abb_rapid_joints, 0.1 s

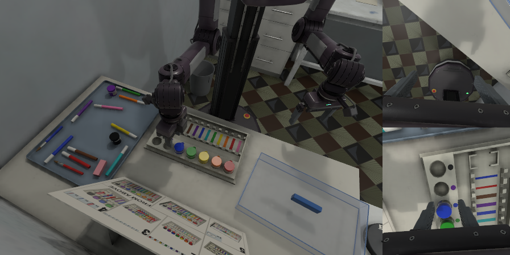R joints 6 -2 32 97 -25 -102 -62, 435 -390 73, 0 0 -100, -82 57 0, 45. L joints 1 -6 -12 103 -22 -106 33, 433 95 98, 0 0 -100, 0 -100 0, 110. Torso joints 829. Base. Camera 813 -396 670, -57 10 -82, 14 99 2
T_ROB_R: MoveAbsJ [6.3,-1.9,32.4,96.7,-25.2,-101.9,-62.4], vmax, fine, tool0;
T_ROB_R: g_MoveTo 44.6;
T_ROB_L: MoveAbsJ [1.0,-6.4,-11.8,102.8,-22.3,-106.2,33.5], vmax, fine, tool0;
T_ROB_L: g_MoveTo 110.0;
Set_torso [829.4];
Set_base [0.0,0.0,0.0];

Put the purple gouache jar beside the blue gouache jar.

T_ROB_R: MoveAbsJ [4.1,-3.5,39.3,101.0,-24.6,-102.9,-64.2], vmax, fine, tool0;
T_ROB_R: g_MoveTo 49.6;
